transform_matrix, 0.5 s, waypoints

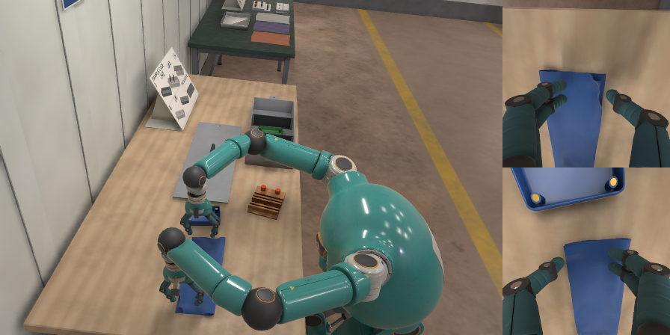R 565 -56 50, -11 0 -99, -99 2 11, 63, tips 0 -40 145, 12 39 146, -12 39 146. L 576 220 48, -14 0 -99, 99 -2 -14, 55, tips 0 37 145, 12 -35 147, -12 -35 147. Base. Camera 440 984 1087, -2 -81 -58, -100 -4 8
right matrix: -0.021 -0.994 -0.109 0.565 -1.000 0.021 0.003 -0.056 0.000 0.109 -0.994 0.050; gripper: 0.063; thumb: 0.000 -0.040 0.145; index: 0.012 0.039 0.146; middle: -0.012 0.039 0.146
left matrix: 0.024 0.990 -0.140 0.576 1.000 -0.024 0.004 0.220 0.000 -0.141 -0.990 0.048; gripper: 0.055; thumb: 0.000 0.037 0.145; index: 0.012 -0.035 0.147; middle: -0.012 -0.035 0.147
base: 0.000 0.000 0.000

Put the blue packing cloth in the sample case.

right matrix: -0.063 -0.996 -0.069 0.564 -0.998 0.063 0.004 -0.058 0.000 0.069 -0.998 0.061; gripper: 0.099; thumb: 0.000 -0.062 0.145; index: 0.012 0.060 0.146; middle: -0.012 0.060 0.146
left matrix: 0.067 0.994 -0.086 0.574 0.998 -0.067 0.003 0.219 -0.003 -0.086 -0.996 0.059; gripper: 0.070; thumb: 0.000 0.044 0.145; index: 0.012 -0.043 0.147; middle: -0.012 -0.043 0.147
